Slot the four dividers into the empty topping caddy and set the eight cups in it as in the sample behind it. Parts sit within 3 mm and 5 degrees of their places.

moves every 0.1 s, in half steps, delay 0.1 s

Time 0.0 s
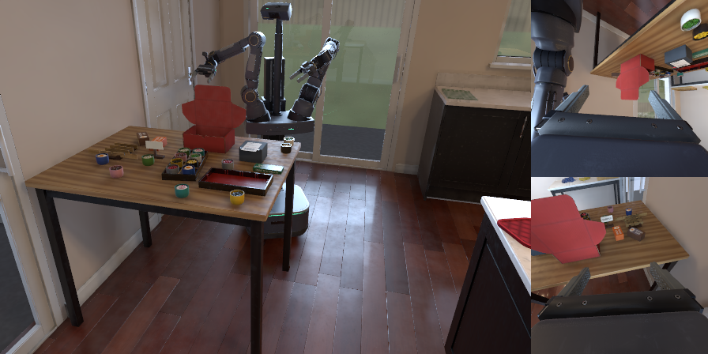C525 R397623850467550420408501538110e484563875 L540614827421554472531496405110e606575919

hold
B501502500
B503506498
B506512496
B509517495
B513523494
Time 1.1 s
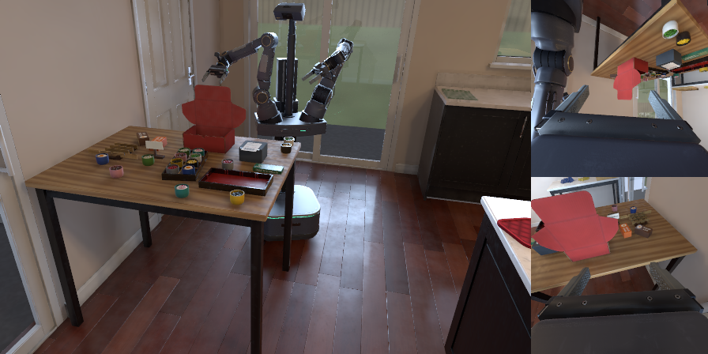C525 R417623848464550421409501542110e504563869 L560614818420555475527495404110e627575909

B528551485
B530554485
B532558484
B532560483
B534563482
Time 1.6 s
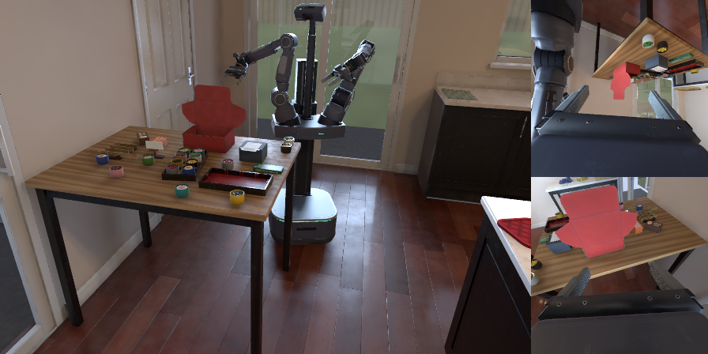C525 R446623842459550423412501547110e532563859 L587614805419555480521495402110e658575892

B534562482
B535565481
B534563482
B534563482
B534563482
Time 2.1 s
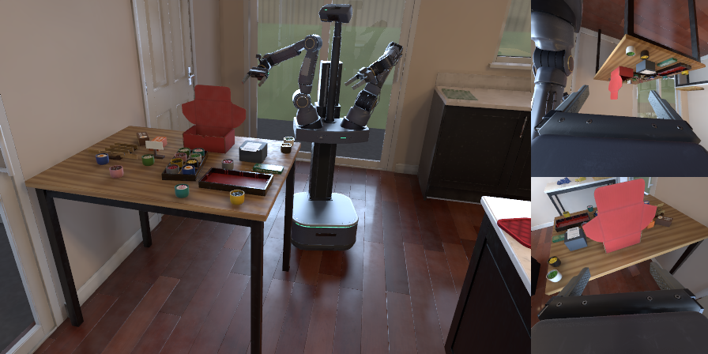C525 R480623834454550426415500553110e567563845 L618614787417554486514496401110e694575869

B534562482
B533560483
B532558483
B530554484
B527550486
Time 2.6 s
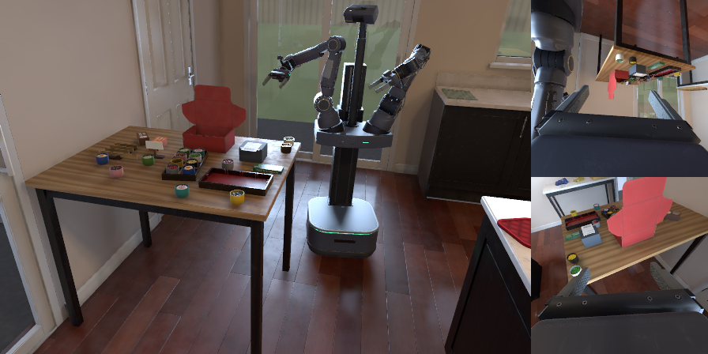C525 R508623825450550429419500558110e599563829 L643614770417554491508496400110e727575844

B525547487
B523542488
B521539489
B517533491
B514527492
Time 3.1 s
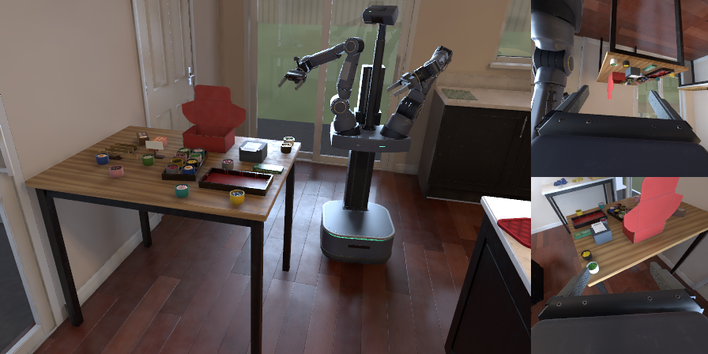C525 R532623815446550432422500562110e621563816 L664614753416554495503496400110e751575825

B512522493
B509516495
B505510497
hold
B502500500
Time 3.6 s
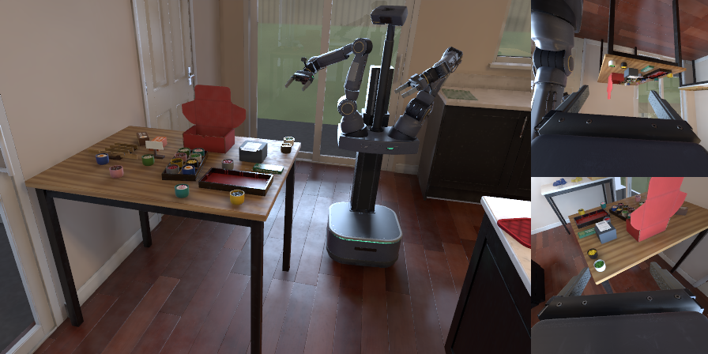C525 R541623812445550433423500564110e631563810 L671614747416554497501496400110e761575816

B505499501
L499500498 B508499500
B512499500
B515498500
B519497500
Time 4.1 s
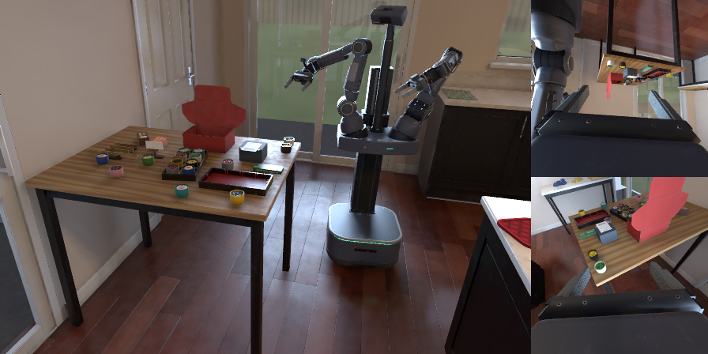C525 R540623809445550433423501564110e630563807 L670614744416554496501495400110e760575813

B522497500
B526497500
B529496500
B533495500
B536495501
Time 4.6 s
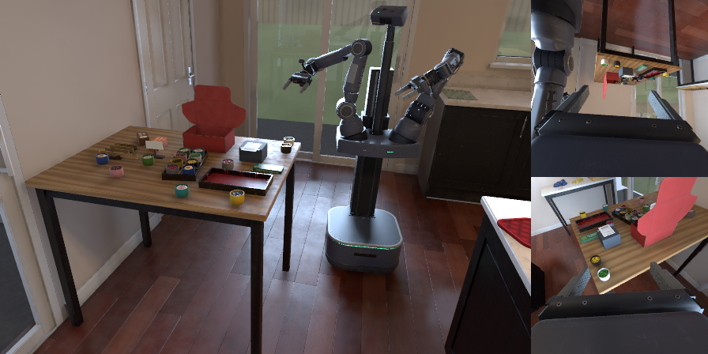C525 R536623795445550433423501564110e627563794 L667614731416554497501495400110e757575801

B538495501
B542494500
B544493500
B548493500
B550493500
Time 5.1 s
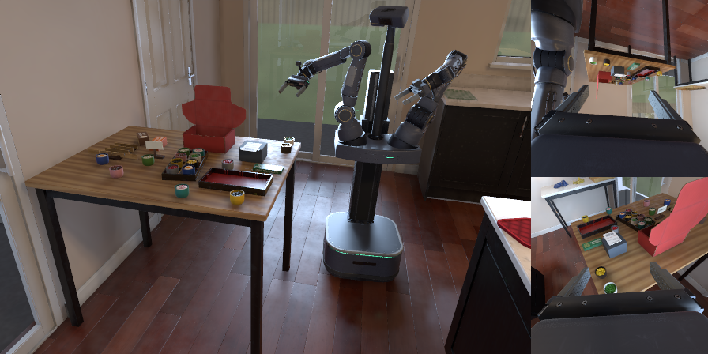C525 R530623776445550433423501564110e621563773 L661614712416554496501495400110e751575780

B552493500
B555492501
B557492501
B559492500
B563491500
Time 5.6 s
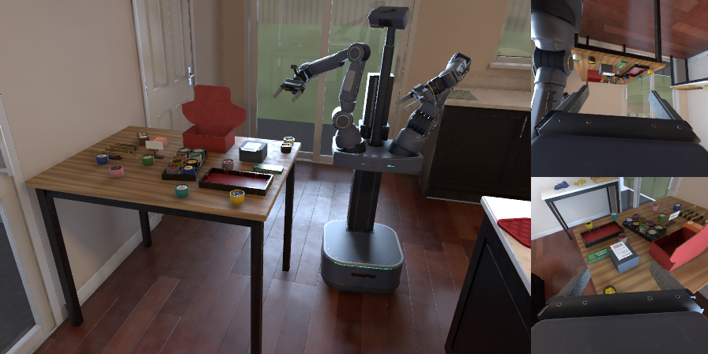C525 R522623748445550433423501564110e613563745 L653614683416555496501496400110e743575752

B563491500
B566491501
B567491501
B568490500
B570490500
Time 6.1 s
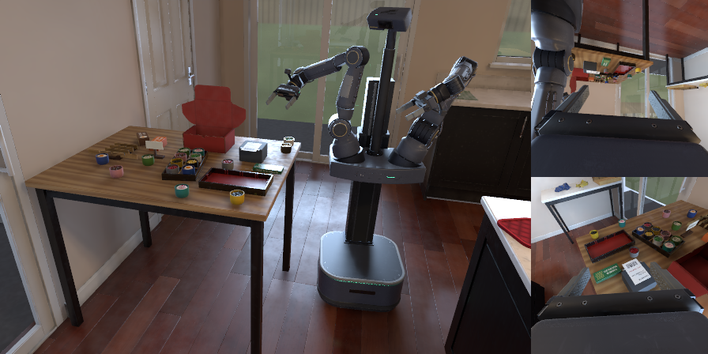C525 R512623709445550433423500563110e604563711 L643614645416554496502496400110e734575718

B572490500
B574490501
B574490501
B574489500
B575489500
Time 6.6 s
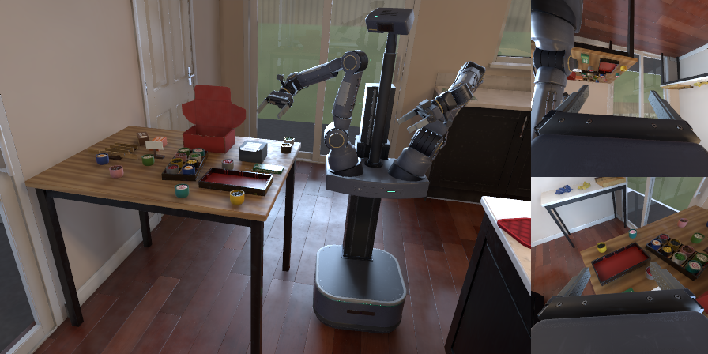C525 R503623674445550433423500563110e593563672 L634614610416555496502496400110e723575680

B576489500
B576490501
B575490501
B576489500
B577489500
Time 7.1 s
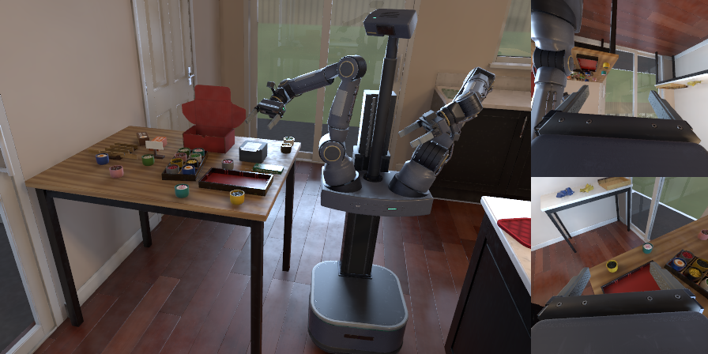C525 R491623631445550433423501563110e583563633 L622614567416554496502495400110e712575640

B577489500
B574490501
B575489501
B573490500
B571490500
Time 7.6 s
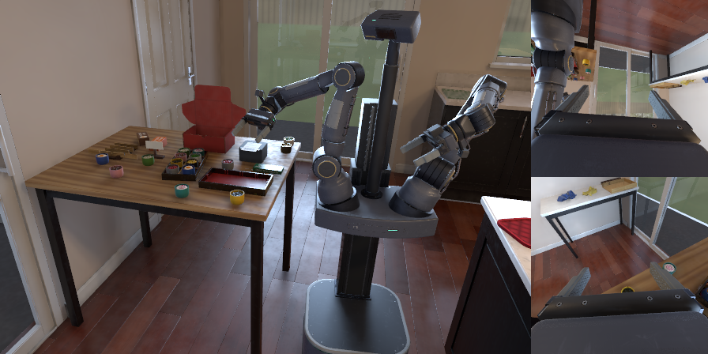C525 R481623594445550433422501563110e572563592 L612614531416554496502496400110e701575600

B572490500
B569490501
B567490501
B565491501
B564491500
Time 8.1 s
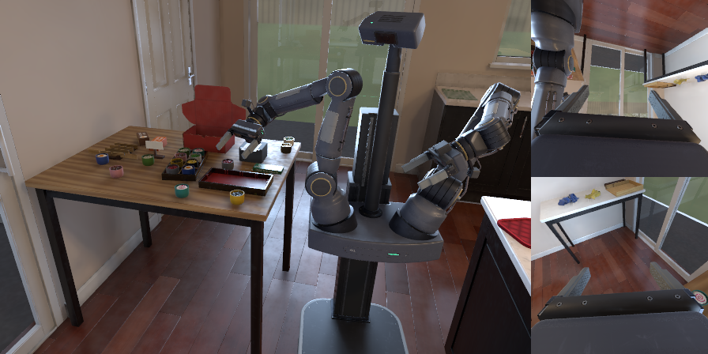C525 R471623556445550432422500563110e561563555 L602614493416554496502496400110e691575563

B563491500
B559492500
B557492500
B555492500
B554492501
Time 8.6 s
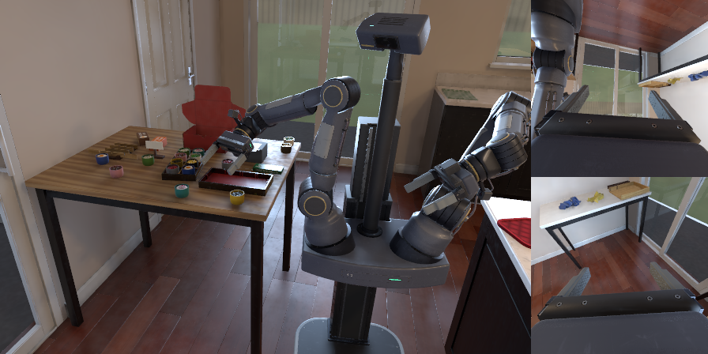C525 R461623521445550432422501563110e553563523 L593614458416554496502496400110e682575530

B551493501
B548494500
B545494500
B542494500
B538494500
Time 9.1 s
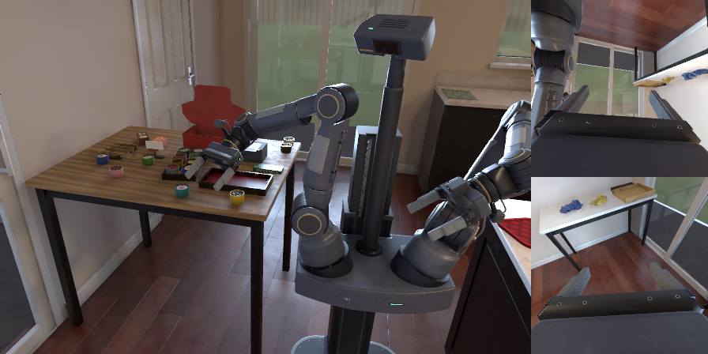C525 R454623495446550432422500563110e546563496 L586614432416554496502496400110e675575504

B536495500
B534495500
B530496500
B526496500
B523497501
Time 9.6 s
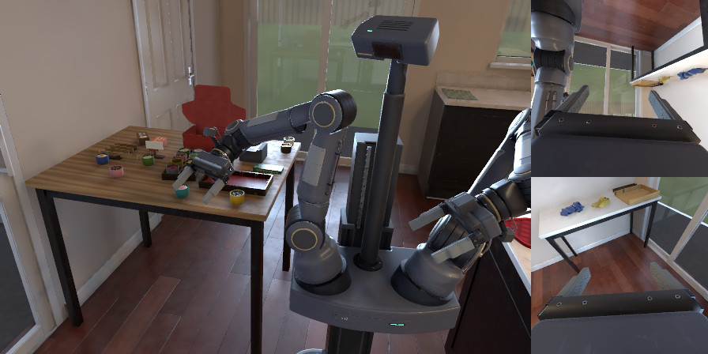C525 R449623477446550432422500563110e541563477 L581614414416555496502496400110e670575485

B519497501
B516498500
B513498500
B509499500
B505499500
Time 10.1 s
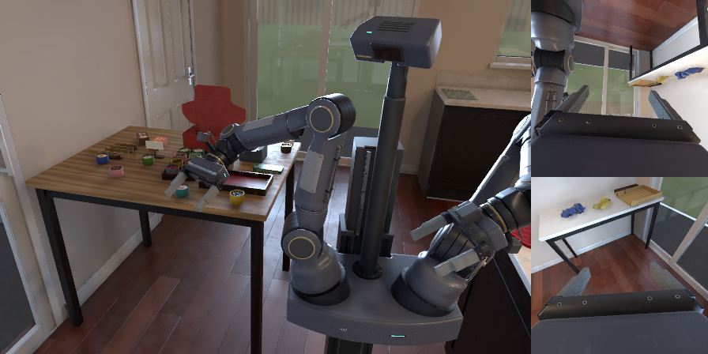C525 R447623468446550432422500563110e538563468 L579614405416554495503496400110e668575476

hold
B500499504
B500496510
B500493518
B500490525
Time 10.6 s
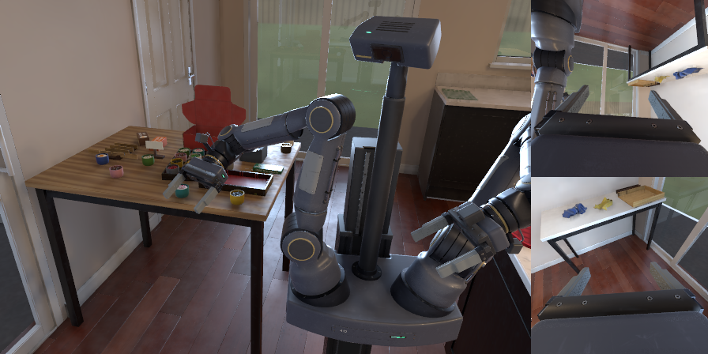C525 R447623466447550432421500562110e537563466 L579614405416554494504496400110e667575476

B500488531
B500485538
B500483545
B500481551
B500479555
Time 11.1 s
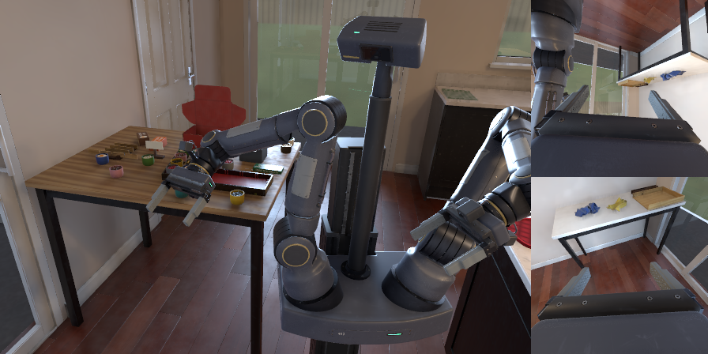C525 R441623447457550424413501550110e532563461 L581614406418554482519496402110e659575488

B500476560
B501474566
B501473570
B501472574
B501470578
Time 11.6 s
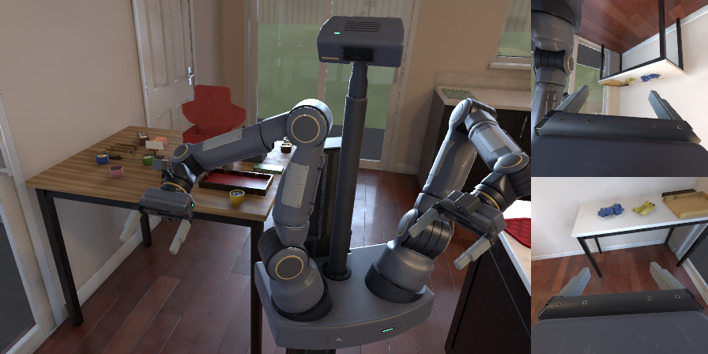C525 R439623420474550417405501530110e524563451 L584614409424554465539495408110e642575506

B501469579
B501469582
B501468583
B501468583
B501468583
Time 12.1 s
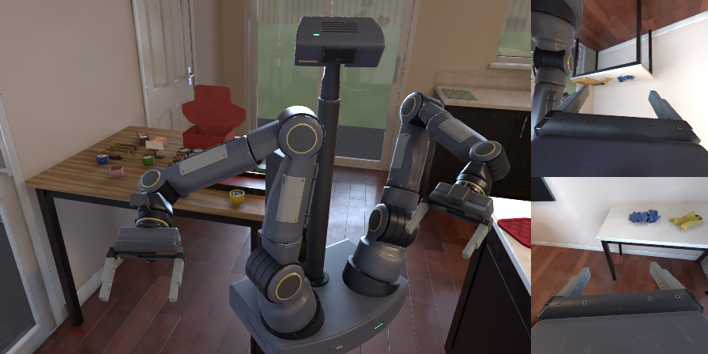C525 R447623376503550413400501497110e517563436 L588614415440554442567495426110e613575524

B501468584
B501468582
B501468583
B501469579
B501470577
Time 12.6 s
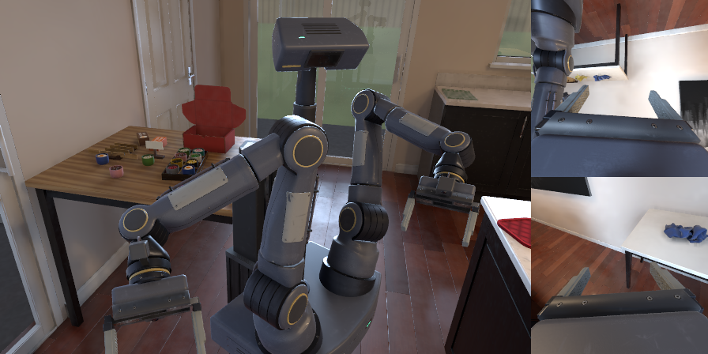C525 R465623344527550418405501469110e516563420 L589614420458554427585495448110e579575533

B501472573
B501474569
B501474567
B501476561
B500479555
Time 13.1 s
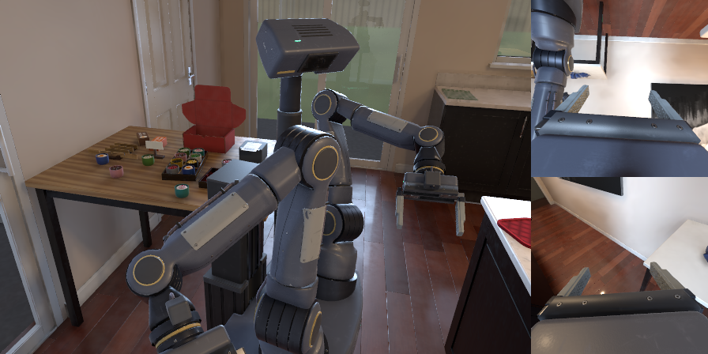C525 R493623316550550429418501442110e519563405 L589614426482554418597495475110e549575531

B500481550
B500483544
B500485539
B500488532
B500490526
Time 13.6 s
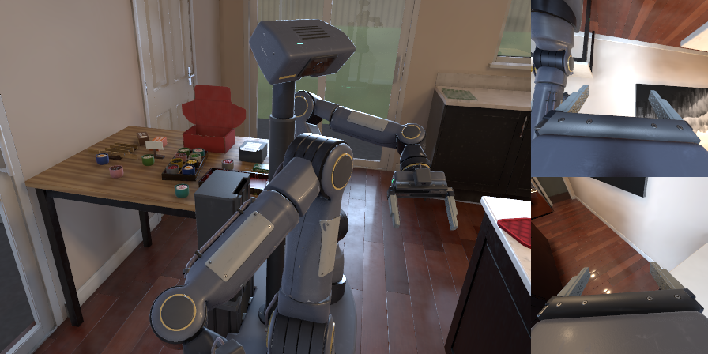C525 R512623305562550439429501429110e523563396 L588614429496555416600495492110e530575526

B500493518
B500496510
hold
hold
hold
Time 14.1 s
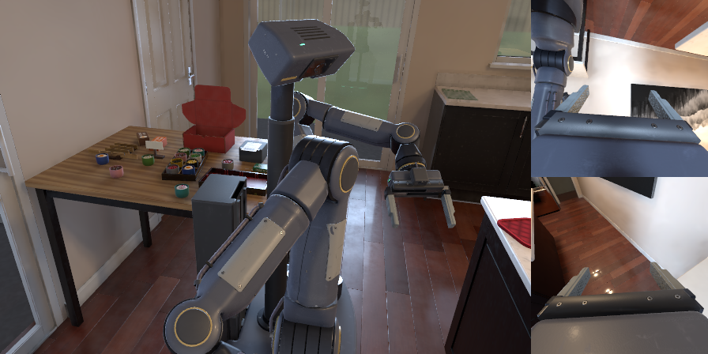C525 R518623302565550442433501426110e524563393 L588614430500554416600496497110e524575523

B499501501
B495503502
B489505504
B484508506
B479511508
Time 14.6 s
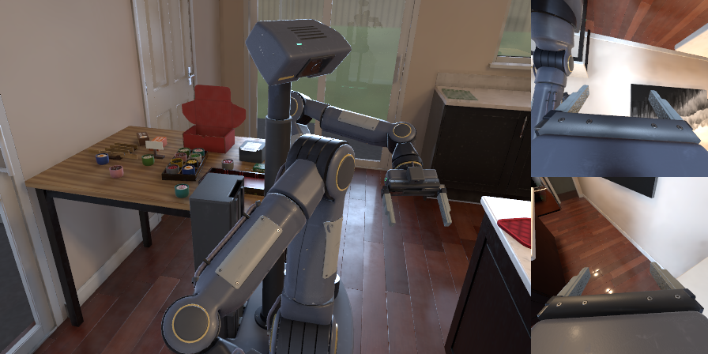C525 R517623304565550442433500425110e523563395 L587614432500555416600496497110e521575524

B474514509
B469517511
B464519513
B460521515
B456523516
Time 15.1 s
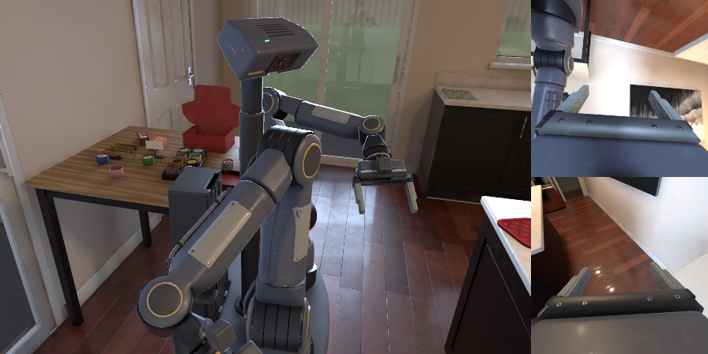C525 R507623316567550445437500423110e511563405 L571614447504554416600496502110e504575535

B452525517
B448527519
B446528520
B444530520
B440532521
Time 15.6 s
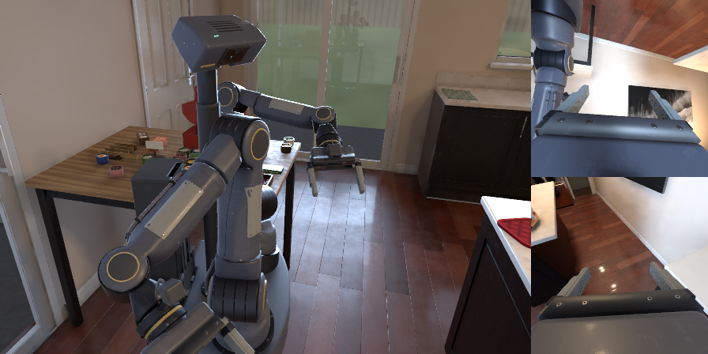C525 R490623334571550450442500418110e489563423 L545614469510554417600496509110e473575552

B437533523
B436533523
B435534524
B435534524
B435533523
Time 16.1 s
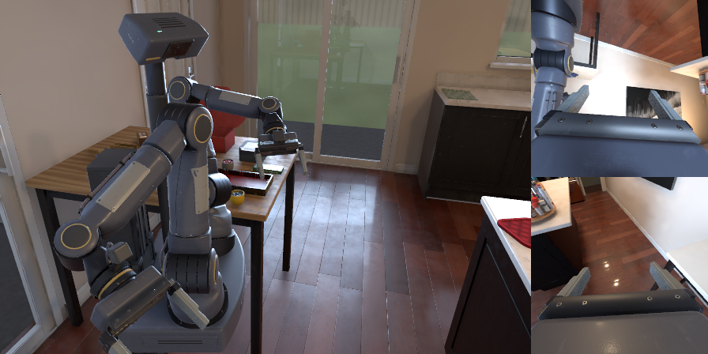C525 R468623356575550456450501414110e459563444 L510614495517554418598495517110e432575571

B435533523
B436533524
B436533524
B438532522
B440532521
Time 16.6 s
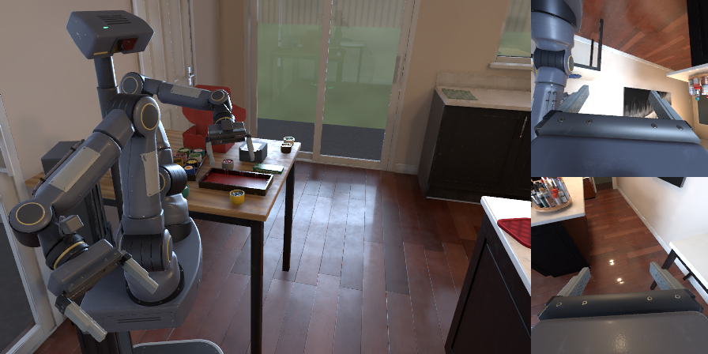C525 R443623375579550463457500410110e426563462 L473614517524554420596496526110e389575586

B442531521
B443529521
B447527519
B450526518
B454525517
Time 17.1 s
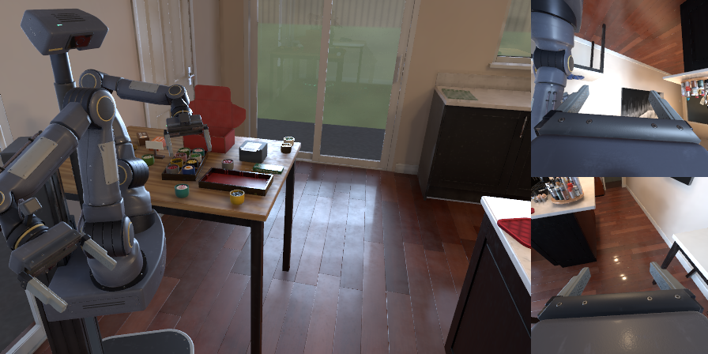C525 R420623389581550469464501407110e396563475 L439614534530554422594495533110e349575596

B458523516
B463520513
B467517512
B473514510
B477512508
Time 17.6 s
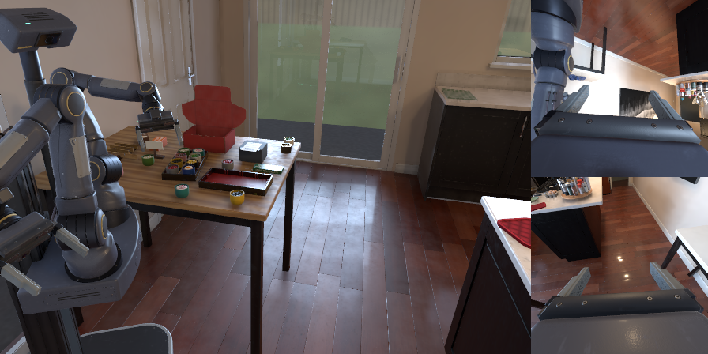C525 R405623398583550473469500405110e375563484 L417614544534554423592495538110e321575602

B483509506
B488507505
B493504503
hold
hold
